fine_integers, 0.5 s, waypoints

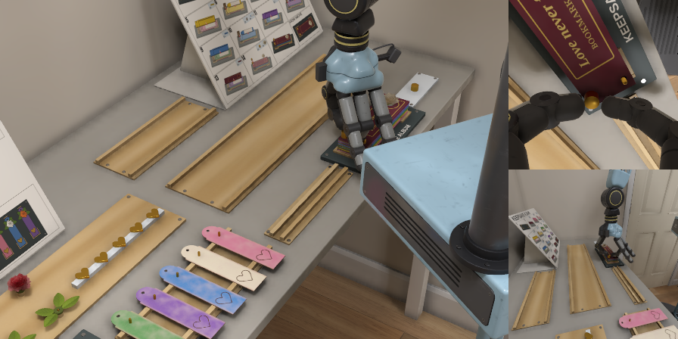R 472 72 50, -4 0 -100, -100 4 4, 16, tips 0 -21 158, 30 120 162, 0 18 160, -30 114 166. Camera -551 719 853, 73 -33 -60, -41 -91 -1
47173,7204,4991,21559,-22448,-399,1558,0,-2062,15787,3034,11968,16152,0,1826,16034,-3034,11404,16598

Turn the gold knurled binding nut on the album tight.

47143,7195,4961,21051,-22923,-408,674,0,-1642,15672,3034,12371,15779,0,1034,15822,-3034,12494,15729
